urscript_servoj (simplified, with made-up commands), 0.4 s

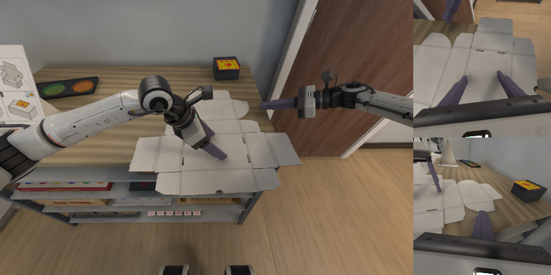R joints 82 47 -104 57 -11 53 -96, 647 -217 858, 36 83 -42, 92 -40 0, 0. L joints 68 29 -71 105 -108 69 2, 472 -29 839, 19 -51 -84, -94 -35 0, 89. Torso joints 276. Base. Head 0 49. Camera 147 1 1242, 66 0 -75, 0 -100 0
right: servoj([1.4320, 0.8289, -1.8121, 0.9934, -0.1892, 0.9274, -1.6799])
right: rq_move(255)
left: servoj([1.1839, 0.5029, -1.2443, 1.8360, -1.8844, 1.2088, 0.0294])
left: rq_move(78)
set_torso([0.276])
set_base([0.000, 0.000, 0.0000])
set_head([0.0012, 0.8502])

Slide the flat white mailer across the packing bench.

right: servoj([1.4325, 0.8257, -1.8126, 0.9855, -0.1888, 0.9321, -1.6776])
right: rq_move(254)
left: servoj([1.1662, 0.4908, -1.2661, 1.8348, -1.9061, 1.1987, 0.0353])
left: rq_move(76)
set_torso([0.275])
set_base([0.000, 0.000, -0.0001])
set_head([0.0035, 0.8485])
